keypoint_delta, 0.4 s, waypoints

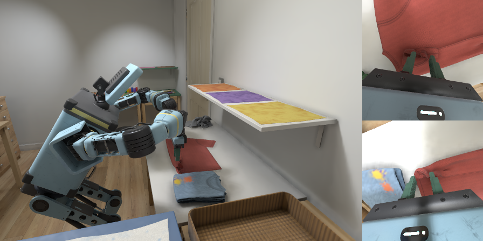R -29 511 926, -5 100 0, -18 -1 98, 35. L -23 516 1201, 26 96 -1, -41 10 -91, 35. Base. Camera 598, 0 33 95, 100 1 0

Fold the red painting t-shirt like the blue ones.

R488510498511499501511500501 L486510493538491506501495516
